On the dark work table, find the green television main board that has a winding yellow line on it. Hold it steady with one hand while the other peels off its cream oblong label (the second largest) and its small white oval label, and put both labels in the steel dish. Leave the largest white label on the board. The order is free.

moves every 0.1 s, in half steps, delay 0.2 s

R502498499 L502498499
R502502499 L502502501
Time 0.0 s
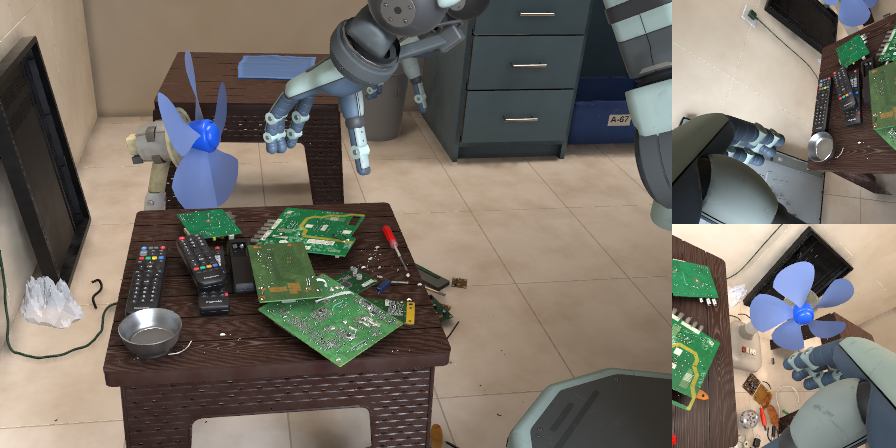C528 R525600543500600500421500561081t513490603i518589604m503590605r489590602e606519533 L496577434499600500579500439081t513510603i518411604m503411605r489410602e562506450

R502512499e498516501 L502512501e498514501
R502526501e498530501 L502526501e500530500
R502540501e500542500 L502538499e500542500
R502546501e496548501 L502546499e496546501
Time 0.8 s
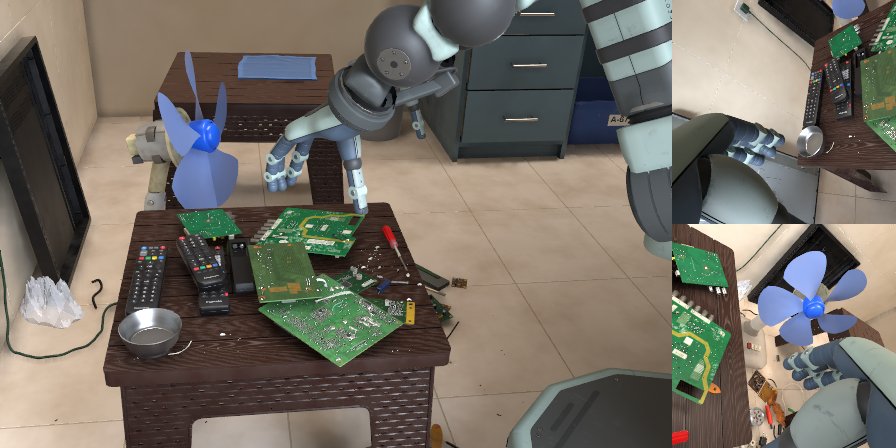C528 R525614543501600500421501561081t513490603i518589604m503590605r489590602e605531533 L496591434500600500579500439081t513510603i518411604m503411605r489410602e561518450

R502540501e498544501 L502538499e498542501
R502542501e498544501 L502540499e498544501
R502540499e498544501 L502540499e498544501
R502540499e500544500 L502540499e500544500
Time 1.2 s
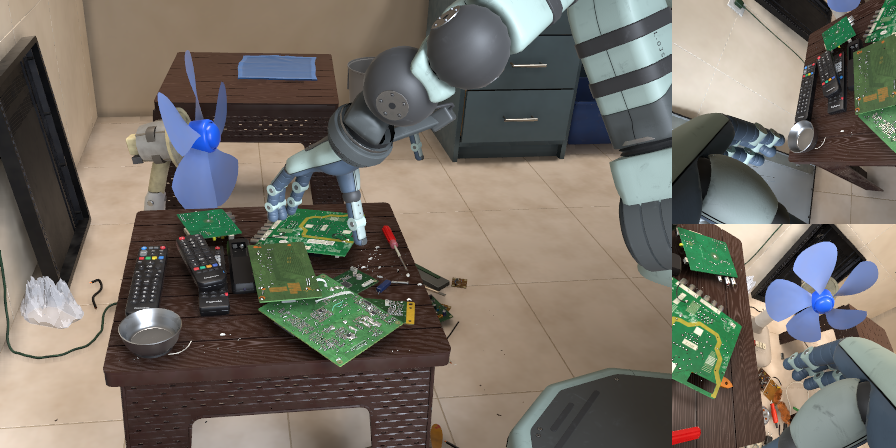C528 R525623543501600500421501561081t513490603i518589604m503590605r489590602e605540533 L496600434499600500579500439081t513510603i518411604m503411605r489410602e561527450

R502540499e500544500 L502540501e500544500
R502540501e498544501 L502540501e501544502
R502542499e498546501 L502542501e499544502
R502538499e500544500 L502538499e500544500
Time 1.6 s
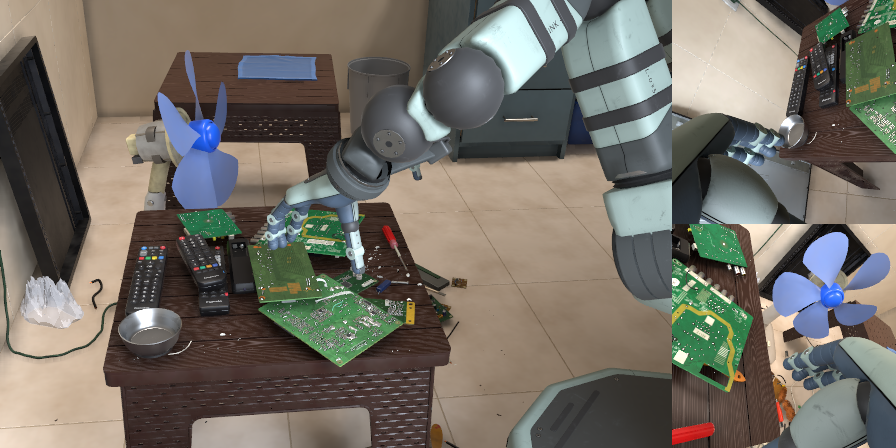C528 R525632543501600500421500561081t513490603i518589604m503590605r489590602e605549533 L496608434499600500579500439081t513510603i518411604m503411605r489410602e561536450

R500530500e502540499 L502530499e504542499
R502516501e502528499 L502516499e504528499
hold
R502498499
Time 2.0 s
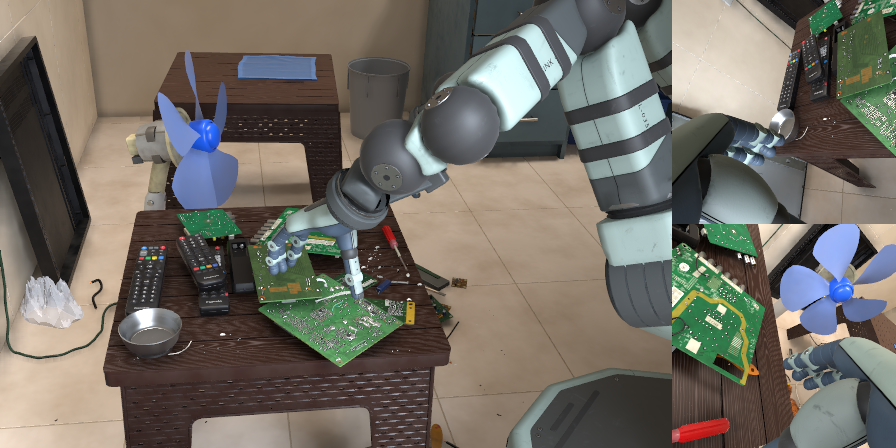C528 R525638543501600500421500561081t513490603i518589604m503590605r489590602e606556533 L496615434500600500579500439081t513510603i518411604m503411605r489410602e561543450

hold
hold
hold
Rt503501501i500502499
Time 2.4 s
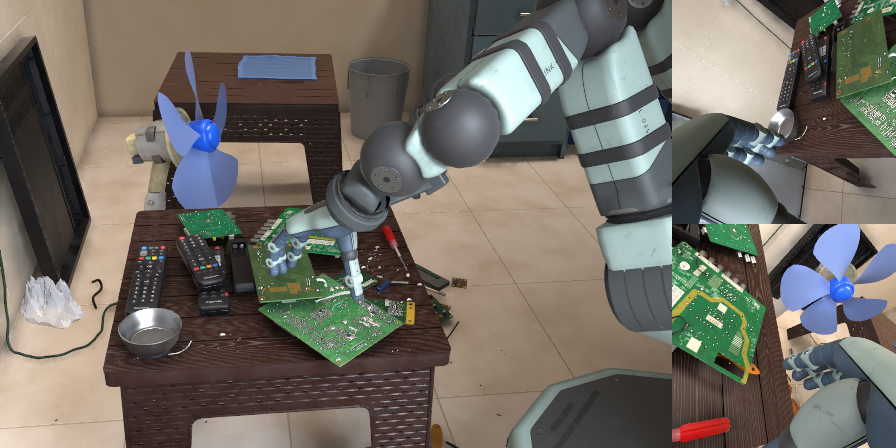C528 R525638543501600500421500561081t513490603i518589604m503590605r489590602e606557533 L496615434499600500579500439081t513510603i518411604m503411605r489410602e562544450

Rt526517502i501508496m500506499r500502499
Rt547543492i503522487m500515496r499510496
Rt546566476i504528481m500529488r498517493
Rt517575462i504524481m500528486r496527483
Rt491558467i502513488
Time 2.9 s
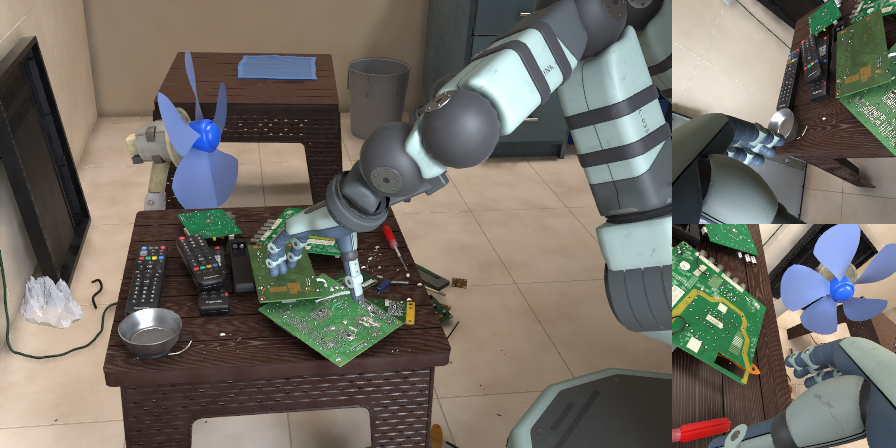C528 R525638543501600500421500561078t539505605i519596601m503596604r489593601e606557533 L496615434499600500579500439081t513510603i518411604m503411605r489410602e562544450

Ri501505495m500509492
Ri500503497m501506494r499504495
Rt491506498i500502497r500502497
Ri500502497
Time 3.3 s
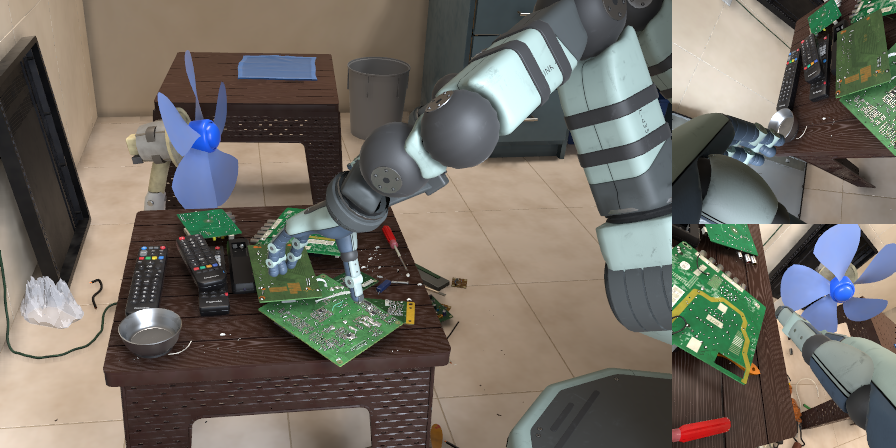C528 R525638543501600500421500561026t553583565i522619584m503625589r485620584e606557533 L496615434500600500579500439081t513510603i518411604m503411605r489410602e562544450

Rm500501499 Li499500500m500510501r500506501
Rt499501499i501503496 Li497500500m500537490r500528499
Li496500500m501549469r501552479
Li496500500m502537462r502547457
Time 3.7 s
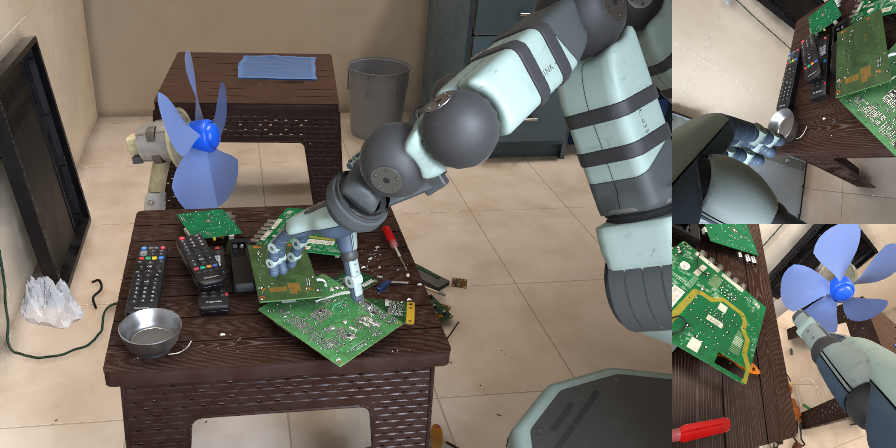C528 R525638543501600500421500561024t547587563i522619584m504629586r485621582e606557533 L496615434499600500579500439081t513510603i517411604m503417606r489414603e562544450

Ri500502498 Lm501516471r500526460
Lr501505475
Ri500502498 Lm500502494
Ri500502497 Lm500500496r501500496
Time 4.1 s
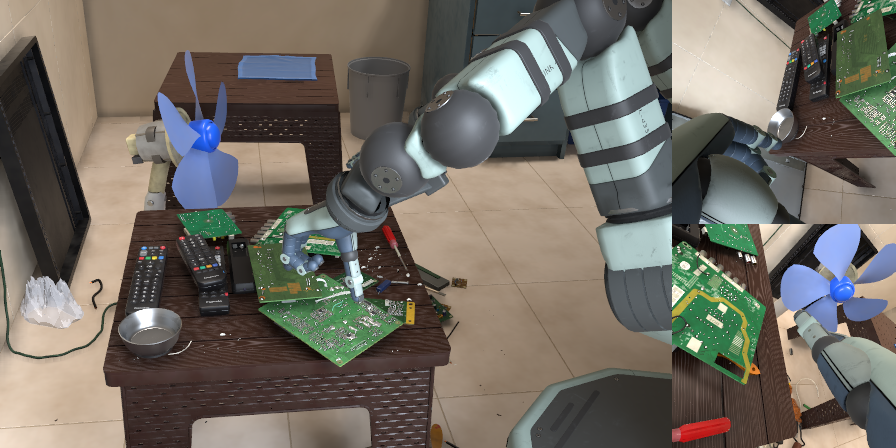C528 R525638543501600500421500561025t547587562i523620582m504629586r485621582e606557533 L496615434499600500579500439060t513510603i513412604m505463567r491467562e562544450

R501500502500496500500 L501500510501504502500t500497501i500503501r500500498
R497500503500490500500i500501498 L498504530501510502500t500494501i500507500
R491502506498482501500 L492508556499518502500t500492500i500509496e504502505
R486504508498472499500i500501498 L485512581499526504500t500490495i500510491e501504510
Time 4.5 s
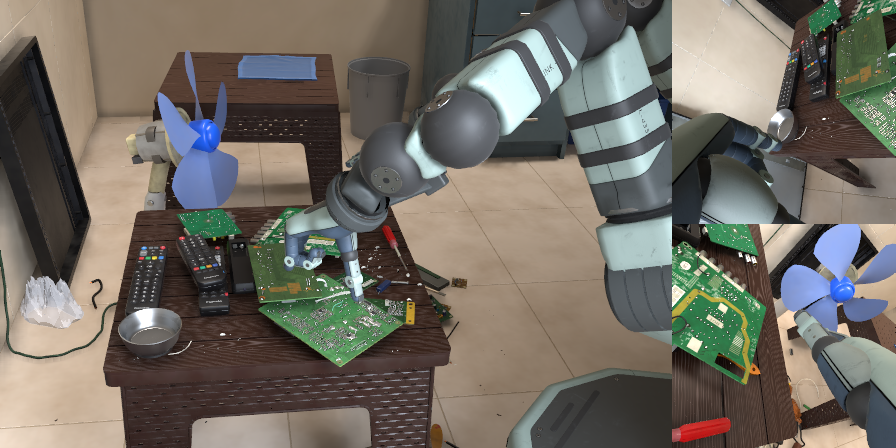C528 R525638543501600500420500560025t547587562i522621581m504629586r485621582e606557533 L496615434499600500579501439059t513510603i513413605m505463563r492467556e562544450

R482504509498466499500 L483514598500534506500t500489490i500509488
R482506509498464499500i500501498 L482518602502536506500t500489487i500509490
R482506509498464499500 L483520604502536506500t500490491i501509495e483514513
R482506509498464499500 L483520604502534506500t500490495i501510498e480514510
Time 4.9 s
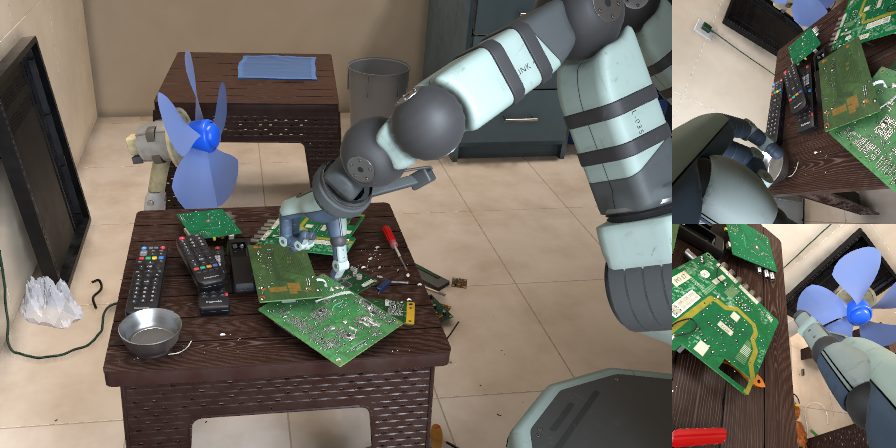C528 R521639545502600499409502542024t547587562i522620583m504629586r485621582e606559539 L492618452496600500564502423037t513495598i513429595m505463562r491466556e560546454

R482506509498464499500 L482518602502534508500t501490498i501510500
R482506511498464499500 L482520600502536508500t501490499i501511500
R484508509498464499500 L482522600502536506500t501491500i501505500
R483510507498462499500 L482524602502534506500i501505500
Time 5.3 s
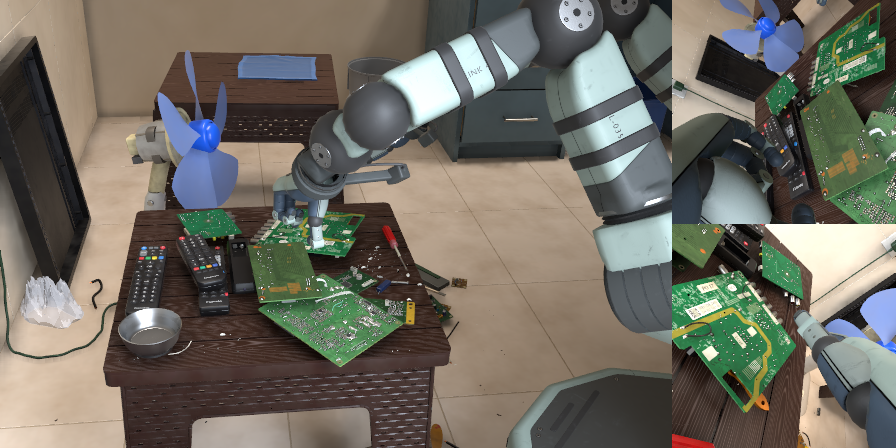C528 R517641547504600498401504517024t547587562i522619584m504629586r485621582e605564544 L488623474492600502543505410018t514483591i514441592m505463562r491466556e556550457

R484510509498464499500 L482526600502534506500t500495500
R485510506498464499500 L481528598502534506500t500503499i501506498r500500499
R487512506498464499500 L481530598502536506500i500501500r500499500
R487516506498464499500 L483534598500536508500t500501500
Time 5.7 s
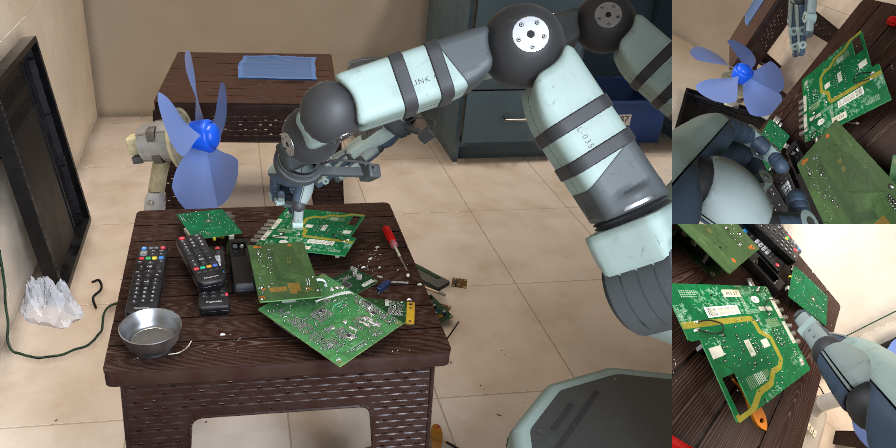C528 R513643548506600497401506490024t547587562i522619584m504629586r485621582e602570547 L484628496489599505518507402007t514475591i515447592m505463562r491466556e547559461

R489518505498464499500 L484538594502534508500t500497500
R491518505498464499500 L484546592502534506500t500496500
R495518504498468499500 L486550576502532506500t500496499i500504498m500500499r500500499
R498514501498474499500 L489548551502526506500t500499500i499500500m501500500r500501500
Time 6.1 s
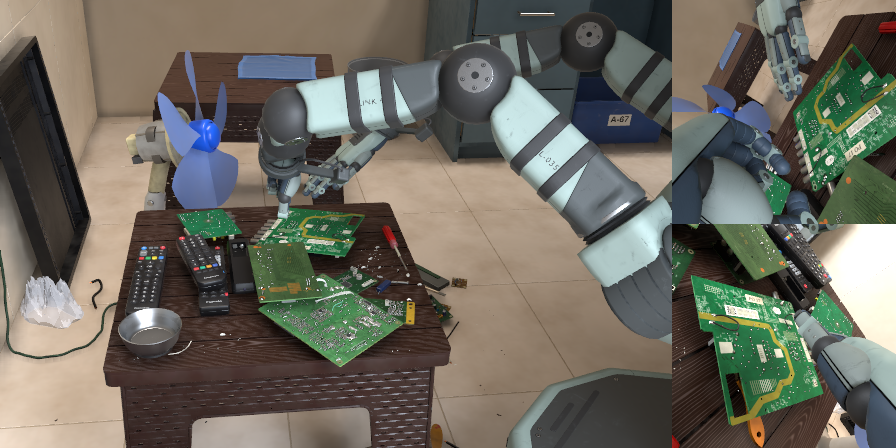C528 R511647550508600497407507464024t547587562i522619584m504629586r485621582e597579548 L480636516487599508492507401008t514476590i515448592m505463562r491466556e535574463

R501508498500484500500 L495534526502516506500
Lm500500501
R502500499500498500500 Li500499500
R502498501
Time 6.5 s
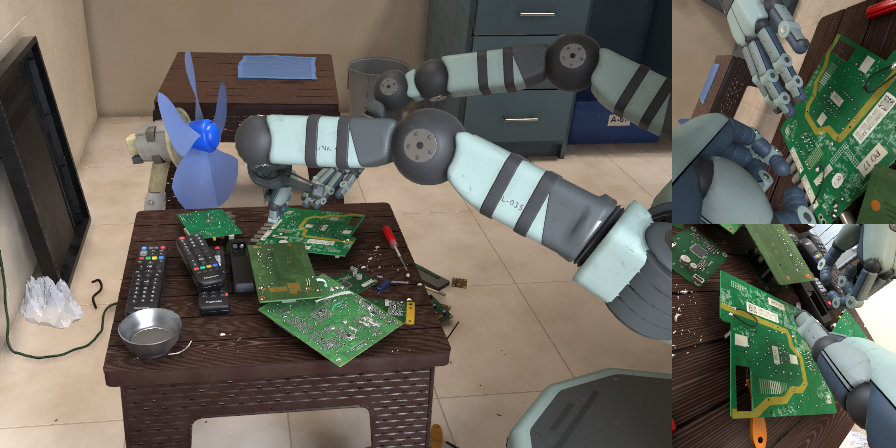C528 R510650550509600498414507449024t547587562i522619584m504629586r485621582e595584548 L478646526485598510476507403006t514474590i515448592m506463562r491466556e528588462

hold
hold
hold
hold
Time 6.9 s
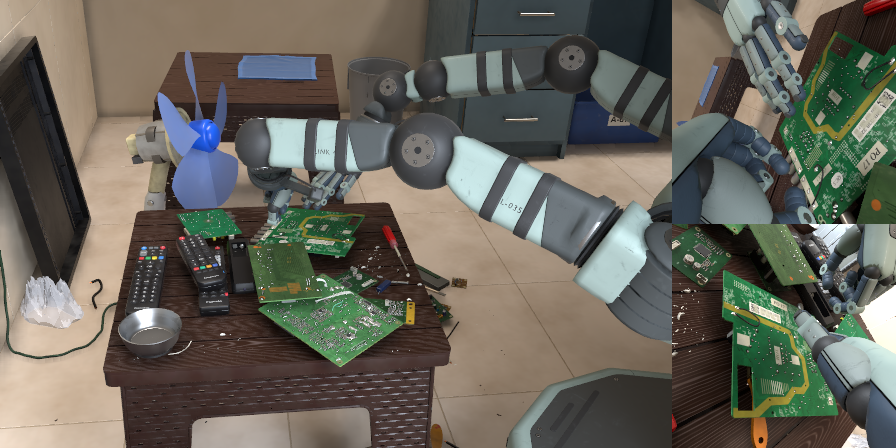C528 R510650550509600498414507449024t547587562i522619584m504629586r485621582e595585548 L478645526485598511476507403006t514474590i515447592m505463563r491467556e528588462

R504496499 L506498498
hold
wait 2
R507522504 L504502499500502500500
R513542509 L505504503
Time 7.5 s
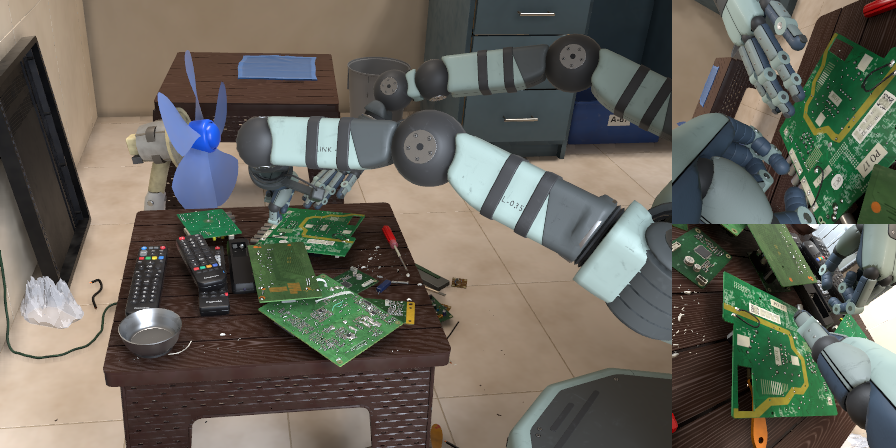C528 R510649550509600498414507449024t547587562i522619584m504629586r485621582e595584548 L478645526485598511476507403006t514474590i515447592m505463563r491467556e528587462

R512546507 L505508505500504500500
R509536502 L506510507502504499500
R508526500 L505512505502504499500
R509520502 L508512506500504500500
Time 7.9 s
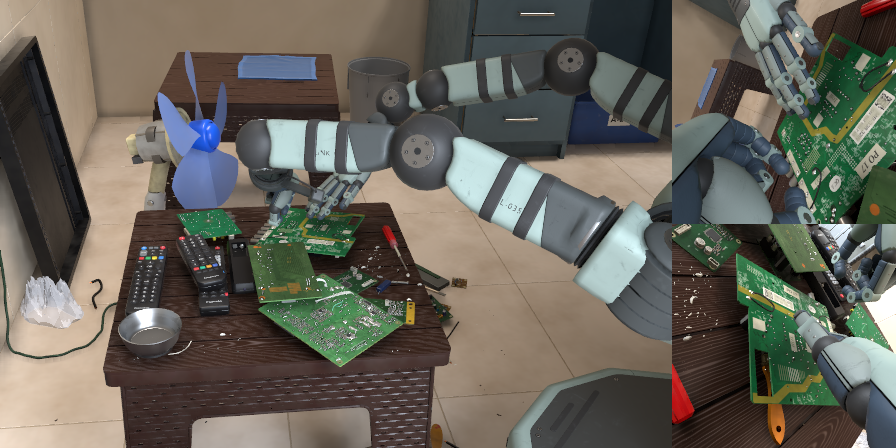C528 R512657551509600498414507449024t547587562i522619584m504629586r485621582e595587550 L478647527485598511474507404006t514474590i515447592m505463563r491467556e527590462

R509520502i500501498 L508510506501506502500
R509524502i500501498 L506512507
R512522505i500501498m500498503 L506514507500504500500
R515518508 L504514507500506500500
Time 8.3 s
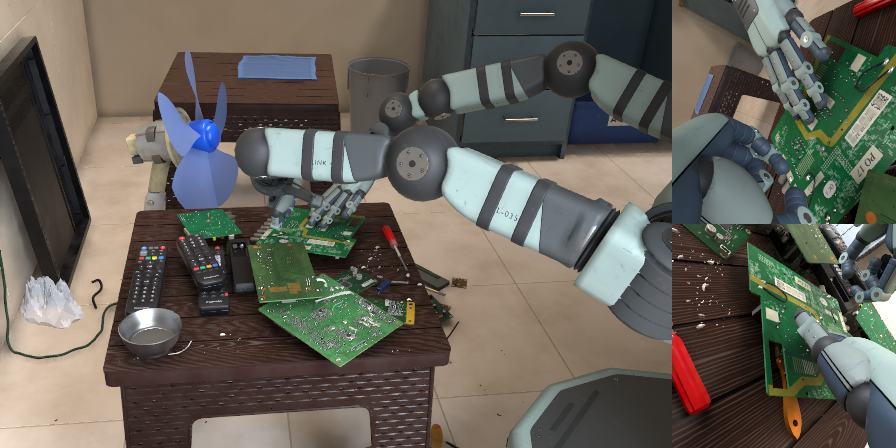C528 R513660551507600498414505449026t547587562i523620582m504632582r486622581e596588551 L479649528485598512471508405006t514474590i515447592m505463563r491467556e526593462

R516516512i499497502m499496505r499499502 L503512503
R516514512i499497503m499494507r499498502 L502506501
Ri499497503m499492510r499497504 L505500503
Ri499496503m498491511
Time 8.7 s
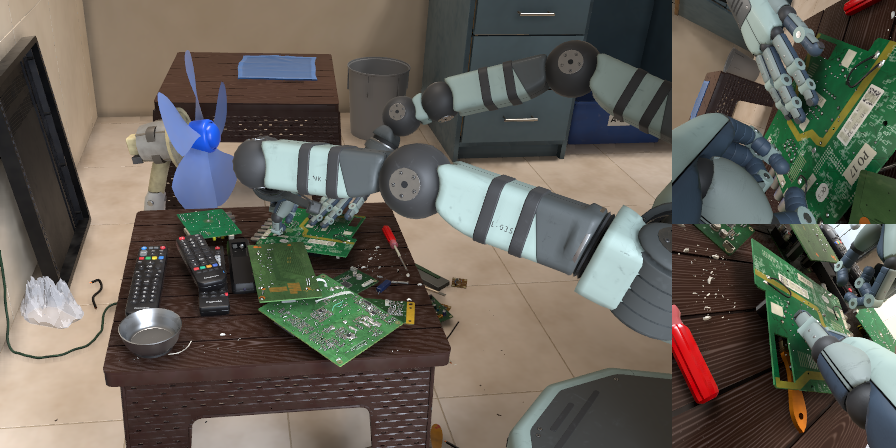C528 R514661553506600497414503448028t547587562i523622579m504634579r486625578e597588553 L479652529486598513468508405006t514474590i515447592m505463563r491467556e525597461

R509514504i499498500m498491511r499496505
Ri499496502m498490511
Ri499497500m498492510r499495505
Ri499497501m498491511r499495506
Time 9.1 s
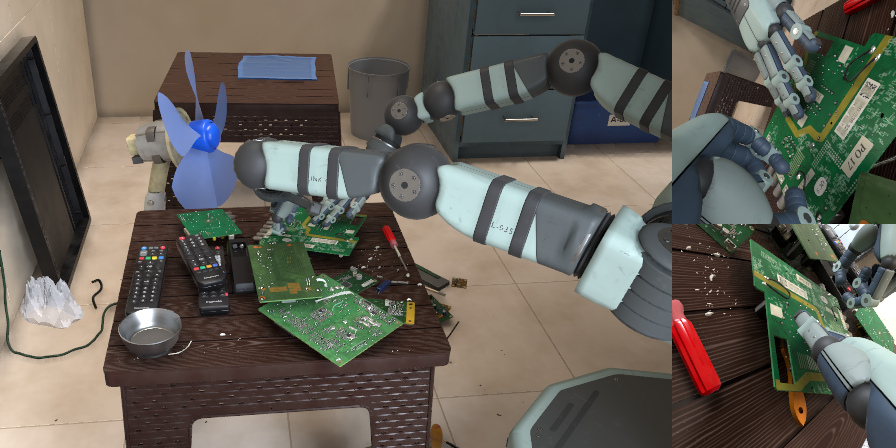C528 R514661553505600497414503448028t547587562i523622579m504633580r485624579e598588553 L480652530486598513468508406006t514474590i515447592m505463563r491467556e525598461

Ri499499500m498489513r499495506 L504502499501502502500
Ri499499501m498489512 L504514493501500504500
Ri500499502m498488513r499494507 L503524489500496506500
Rm498488513 L501522489
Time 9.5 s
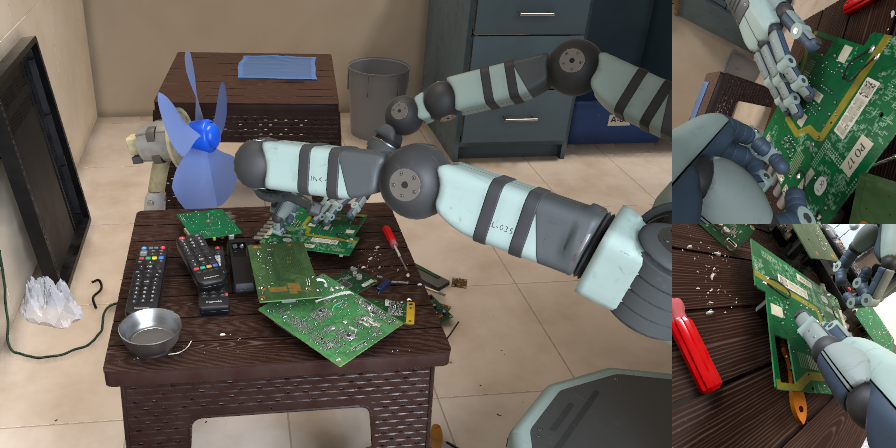C528 R514661553505600497415503448027t547587562i522620579m504633580r485624580e598588553 L480653530485598513467508406006t514474590i515447592m505463563r491467556e526596463

Rm498487514r499494506 L503516495
Ri500499502m498486514 L501518498
Rm498486515 L502516499501500502500
Ri500499502m498485515 L502510499
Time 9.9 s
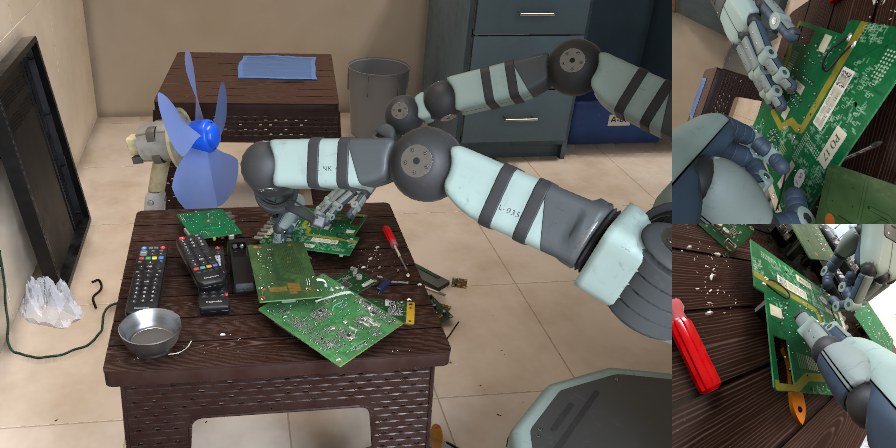C528 R514661553505600497415502448026t547587562i522620580m504632582r485622581e598588553 L480657528482598513469507405006t514474590i515447592m505463563r491467556e528594465

Ri500499502m498484515r499495505
Ri500499502 Lt501500501
Ri500498503m499483516
Ri501499502
